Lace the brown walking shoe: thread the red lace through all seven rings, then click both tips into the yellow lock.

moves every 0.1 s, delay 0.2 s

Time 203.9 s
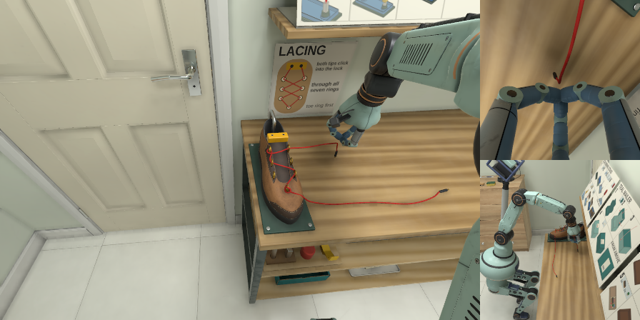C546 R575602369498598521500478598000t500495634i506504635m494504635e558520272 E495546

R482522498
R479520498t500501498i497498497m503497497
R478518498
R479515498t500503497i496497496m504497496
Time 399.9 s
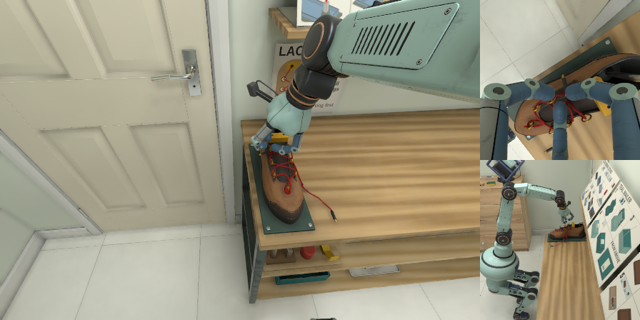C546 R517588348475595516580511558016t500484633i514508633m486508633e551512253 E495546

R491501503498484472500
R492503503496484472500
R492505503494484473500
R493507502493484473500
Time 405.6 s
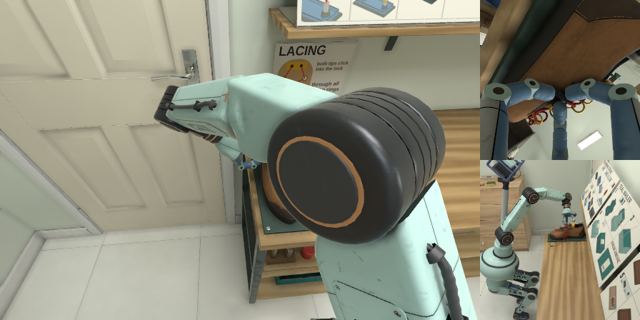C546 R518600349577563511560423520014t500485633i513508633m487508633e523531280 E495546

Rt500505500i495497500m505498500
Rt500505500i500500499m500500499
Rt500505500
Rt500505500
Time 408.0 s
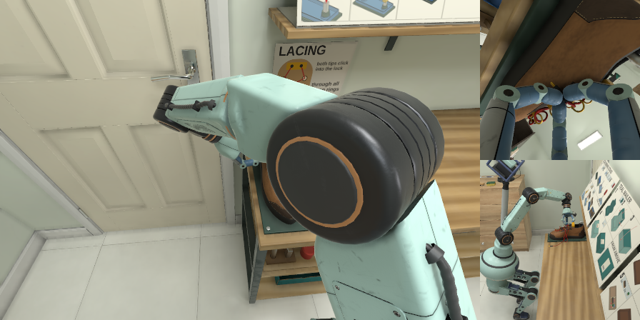C546 R517600349577563511560423521007t500493631i513507633m488506632e523531280 E495546

hold
hold
R499500500503500500500t500499501
R499501500507500500500
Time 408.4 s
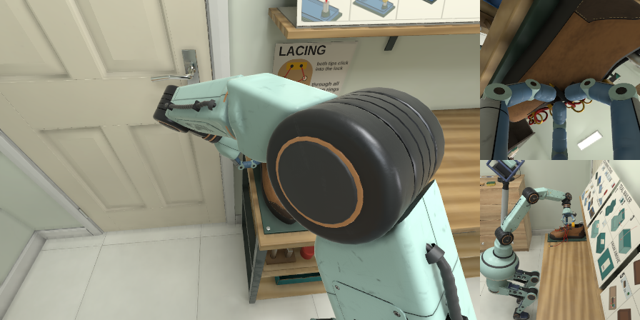C546 R517599349577563511560423520014t500486632i514508633m486507632e523531280 E495546

R499501500506500500500
hold
hold
Rt500505500i496498500m504498500
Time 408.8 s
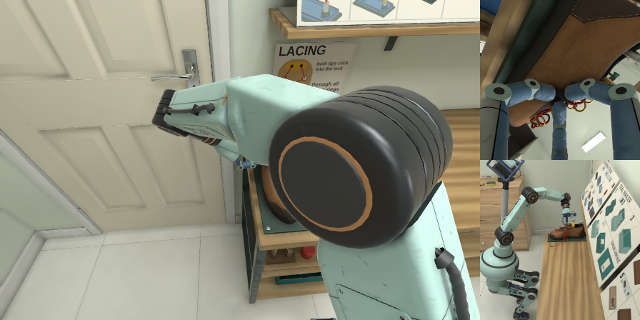C546 R517600349577562515560421515014t500485633i513508633m487507632e523530279 E495546

hold
Rt500505500i496498500m504498500
Rt500505500i496497500m504498500
Rt500505500i499500500m500501500
Rt500505500
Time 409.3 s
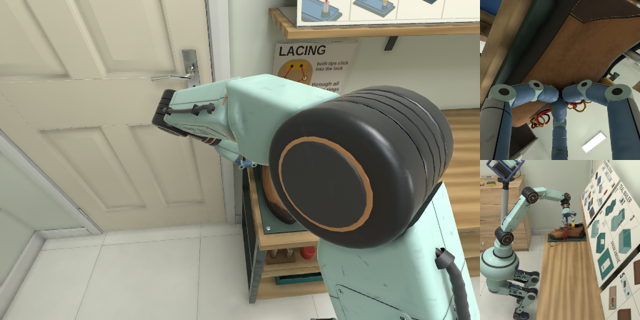C546 R517600349577562515560421515007t500489633i510506633m490505633e523530279 E495546

Rt500501499i496499498m503499498
Rt500502497i493496495m507496496
Rt500504495i489493491m512494492
Rt500506494i487493489m513494490
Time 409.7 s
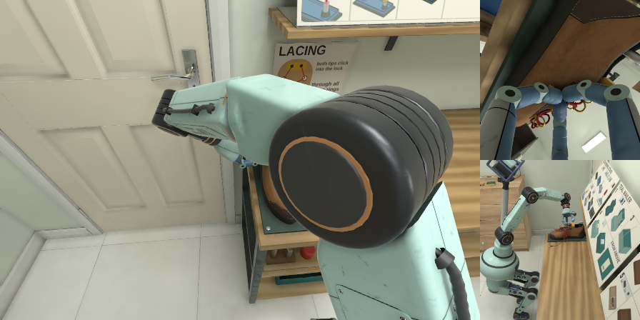C546 R517600349577562515560421515003t500494633i510506634m489506633e523530279 E495546

Ri487494490m513495491
Rt500505496
hold
hold
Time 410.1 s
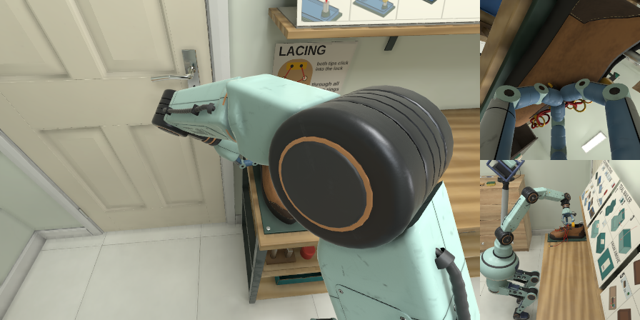C546 R517600349577562515560421515001t500495630i510503633m490503632e523530279 E495546

R498499500
R496498499
R493497498
R491495498
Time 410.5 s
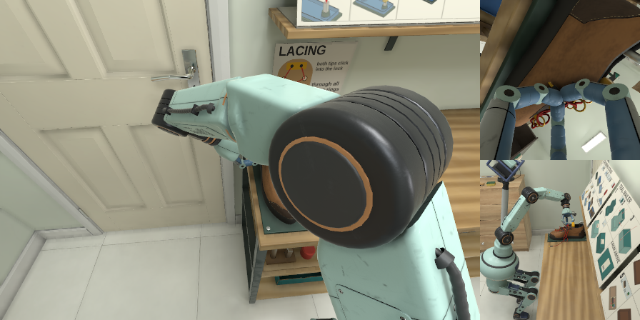C546 R516600349577562515560421515001t500495630i510503633m490502632e523530279 E495546

R486491497
R480487497
R478486496
R478485496499499501500
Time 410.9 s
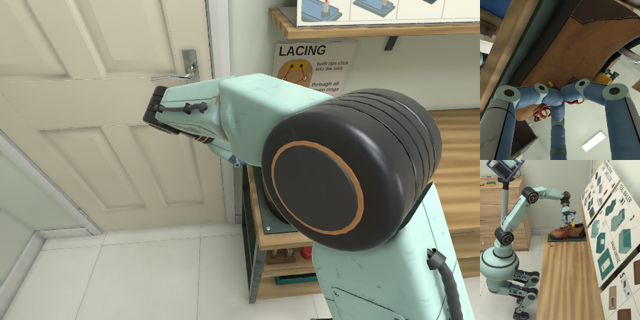C546 R512597348577562515560422515001t500495630i510503633m490502632e521531278 E495546

R477484496499496502500
R475485495499493503500
R474485494498490505500
R472484494498487507500
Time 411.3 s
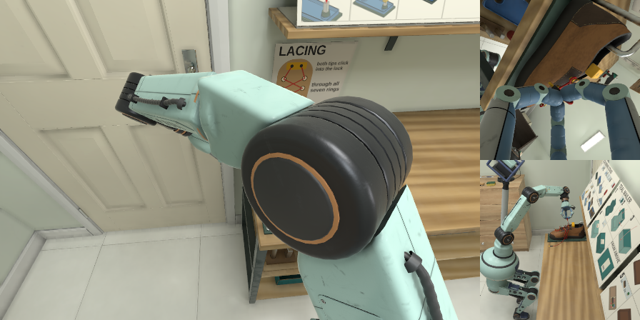C546 R502590346576563516561423517001t500495630i510503633m490502632e517532278 E495546

R472484494498486508500
R472484494498486508500
R473485495498486508500
R474485494498486507500
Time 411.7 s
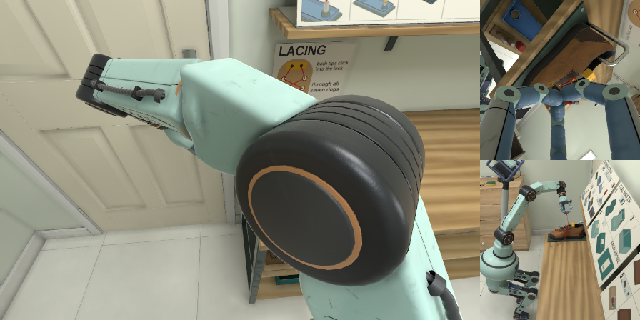C546 R490584344566570527563429531001t500495630i510503633m490502632e517529273 E495546

R478488495498488506500
R483491497498491505500
R491495499
R497498500
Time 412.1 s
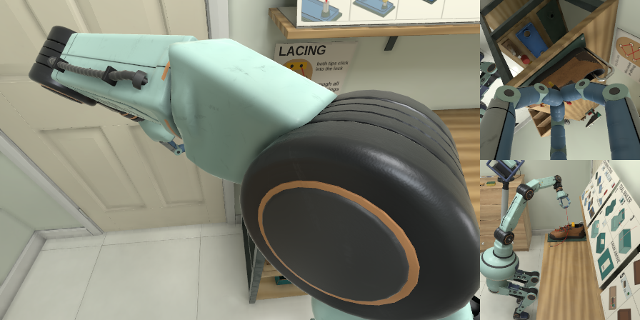C546 R478578342552577537563437545001t500495630i510503633m490502632e518526269 E495546

hold
hold
hold
hold
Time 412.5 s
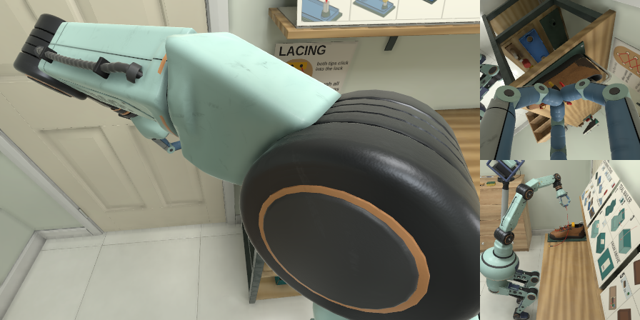C546 R476577342548579538562439549001t500495630i510503633m490502632e517526268 E495546

hold
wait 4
R502500500500499500500
R512498503502496498500
R524496506504493495500
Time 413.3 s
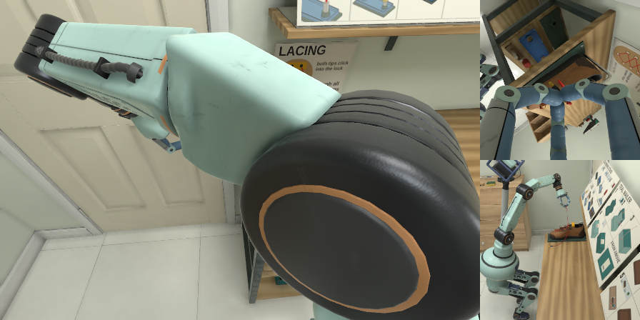C546 R476577342548579538562439549001t500495630i510503633m490502632e517526268 E495546

R536494509505491492500
R544494512506489490500
R547495513506488491500
R546497514505488492500
